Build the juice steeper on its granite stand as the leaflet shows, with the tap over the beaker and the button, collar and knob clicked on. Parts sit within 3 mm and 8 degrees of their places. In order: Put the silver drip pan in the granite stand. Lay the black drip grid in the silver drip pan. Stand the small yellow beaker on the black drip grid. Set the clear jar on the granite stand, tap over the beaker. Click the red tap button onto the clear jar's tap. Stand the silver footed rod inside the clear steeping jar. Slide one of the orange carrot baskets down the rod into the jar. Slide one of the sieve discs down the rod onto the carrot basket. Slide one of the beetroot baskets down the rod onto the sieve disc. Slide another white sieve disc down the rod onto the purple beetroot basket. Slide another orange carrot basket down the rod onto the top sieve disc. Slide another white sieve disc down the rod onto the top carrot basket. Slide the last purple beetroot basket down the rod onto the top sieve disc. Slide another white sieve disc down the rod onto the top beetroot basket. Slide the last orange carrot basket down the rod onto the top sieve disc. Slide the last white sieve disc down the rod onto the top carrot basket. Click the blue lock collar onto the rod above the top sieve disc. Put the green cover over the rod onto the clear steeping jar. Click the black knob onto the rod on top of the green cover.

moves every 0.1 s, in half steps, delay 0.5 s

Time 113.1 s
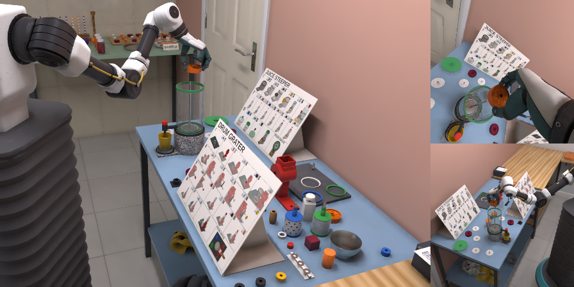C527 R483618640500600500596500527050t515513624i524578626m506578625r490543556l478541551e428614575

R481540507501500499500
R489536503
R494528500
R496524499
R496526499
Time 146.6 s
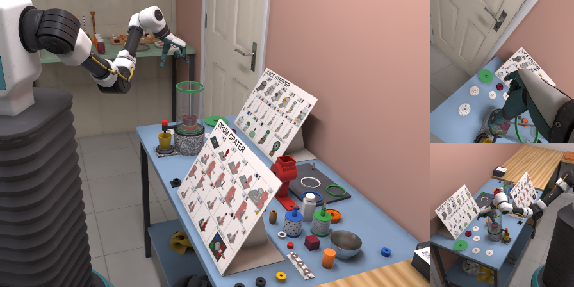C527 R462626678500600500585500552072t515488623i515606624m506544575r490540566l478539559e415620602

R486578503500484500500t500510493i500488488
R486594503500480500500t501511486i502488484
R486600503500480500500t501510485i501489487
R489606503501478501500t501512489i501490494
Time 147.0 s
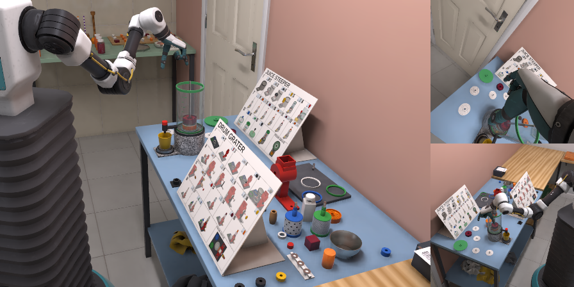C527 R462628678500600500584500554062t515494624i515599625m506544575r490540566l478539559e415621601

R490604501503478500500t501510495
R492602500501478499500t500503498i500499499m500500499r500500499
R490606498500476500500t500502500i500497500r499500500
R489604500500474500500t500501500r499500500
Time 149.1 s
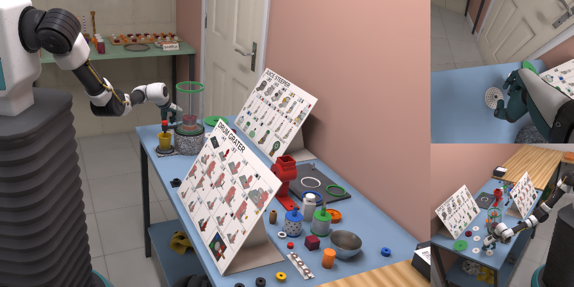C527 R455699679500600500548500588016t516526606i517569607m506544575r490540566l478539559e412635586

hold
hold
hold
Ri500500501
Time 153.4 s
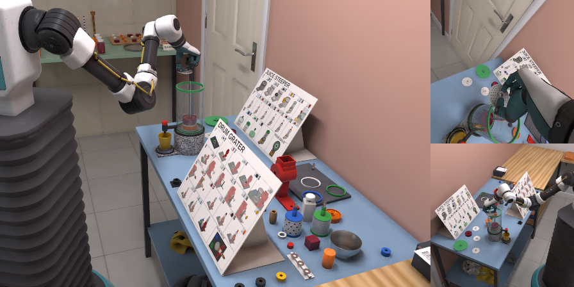C527 R476627656500600500570500571006t518529607i519557608m506545563r489543556l478542551e438627578

Ri500496498r500499503l501499503
Rm500499503
hold
hold
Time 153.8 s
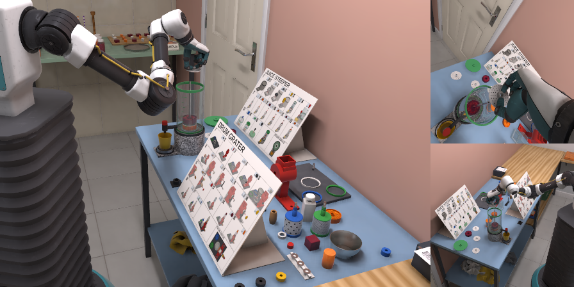C527 R484622642500600500575500566007t518529607i519557608m506545563r489543556l478542551e456618560

hold
R500498500
hold
hold
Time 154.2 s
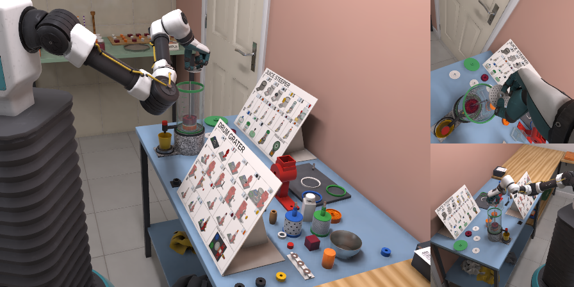C527 R485622641500600500576500566006t517528606i519556608m506544567r490542560l478541554e458615556

R496498501
R486512503
R476528504
R476542504
R483544503
R490538501
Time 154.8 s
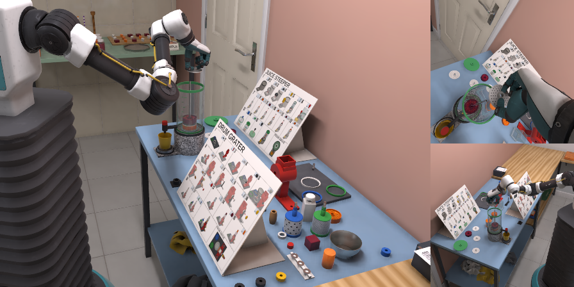C527 R485622641500600500576500566006t517528606i519556608m506544567r490542560l478541554e459615556

R494532500
R497532500
R499536499
R497538500
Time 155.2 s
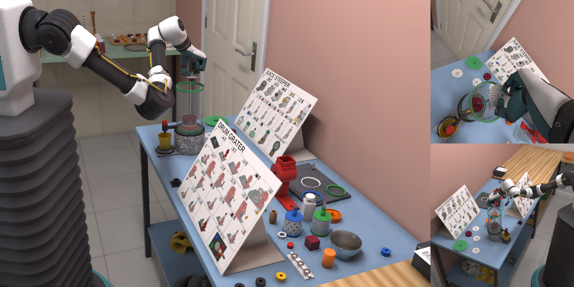C527 R482629642500600500576500566006t517528606i519556608m506544567r490542560l478541554e455620556

R497534500i500497499r500500501
R497520500t500501500i500499500r500500501
R497508500t500499500i500501500r500500499
Rt500496501i500503500r500500499
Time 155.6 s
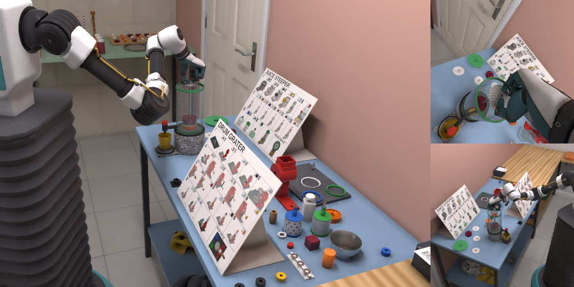C527 R481637642500600500576500566006t517528606i519556608m506544567r490542560l478541554e451624554

Rt500495501i500504499
Rt499496500
Rt500501499i499506500m500500503r500500502l500500502
Rt501504499i499505500m500500505r500498503l501498503
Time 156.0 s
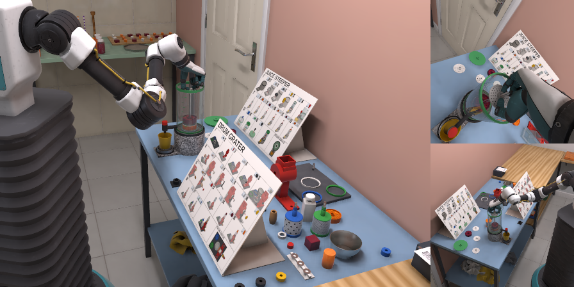C527 R481643642500600500575500566007t517528607i518557608m506544567r490542560l478541554e449627553

Rm500500505r500498504
Rr500499503l501499503
R497494500i500501500m500500502
R497480500i500501500r500500502
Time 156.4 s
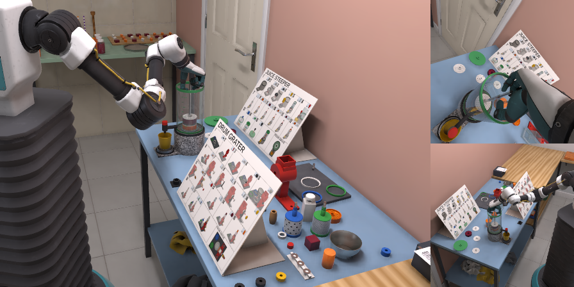C527 R481643642500600500575500566014t516523607i518561607m506544567r490542560l478541554e449627553

R497464500
R497450500l500500501
R497444500
R499446499
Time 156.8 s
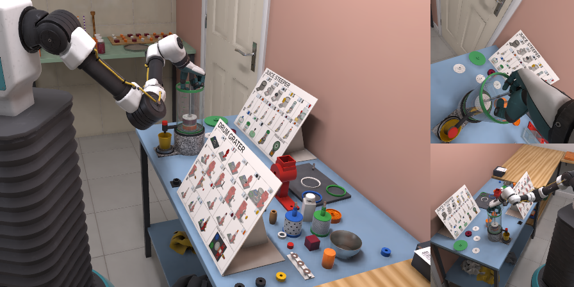C527 R481643642500600500575500566012t517527606i517565607m506543573r490540564l479539558e449627553

R497460500m500500501
R497478500
R497490500
hold
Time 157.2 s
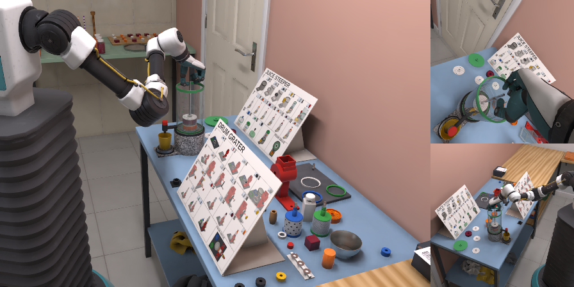C527 R481636642501600500576500566012t517528606i517566608m506543574r490540565l479539559e451625554

hold
hold
hold
hold
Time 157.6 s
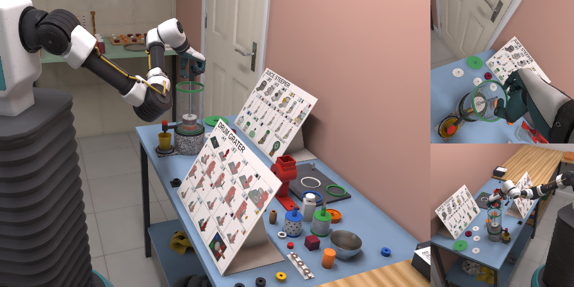C527 R481630642500600500576500566012t517528606i517566608m506543574r490540566l479539560e453622556

R496498501
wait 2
R497496500
hold
Rt500500501i500501502
Rt501494509i499509511m499501511
Rt501479517i501524517m499511532
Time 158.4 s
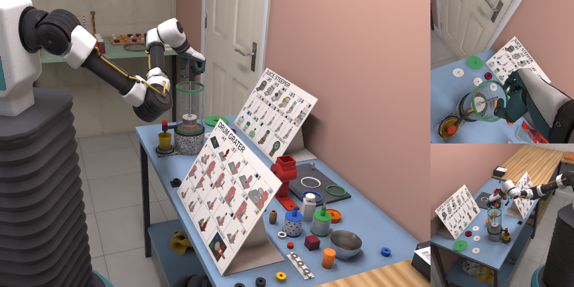C527 R481630642500600500576500566012t517528606i517566608m506543574r490540566l479539560e453622556

Rt501469516i503533514m499540547
Rt498468507i506527505m500559537
Rt497481500m501545517
Rt497490498i504504499m501527502
Rm501511499
hold
Ri500501500m500502500
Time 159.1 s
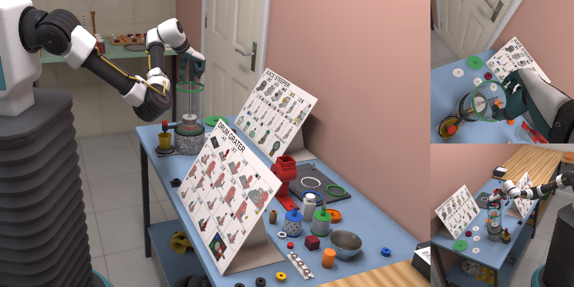C527 R481630642500600500576500566050t519508623i518592626m505555608r490540566l479539560e453622556

hold
R503488497500502500500t500512502i500488501m500487501
R514474495500506500500i500488501
R537472487500514500500t500513501i500489500m500488500
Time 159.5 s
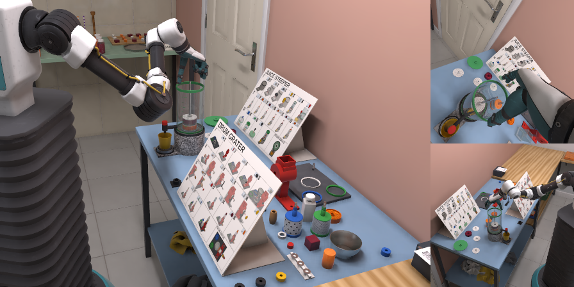C527 R481630642500600500576500566096t515488623i524605625m506604625r490540566l479539560e453622556

R563482476500522500500t500501500i500502500m500501500
R584500466500528500500t500505500i500499500m500498499r500501499l500500499
R593516461500530500500t500503500i500497500m500495500r500500501l501500500
R594532457500528500500t500503500i500497500m500495500r500500501
R589542456500526500500t500503499i500497499m500496500l500500501
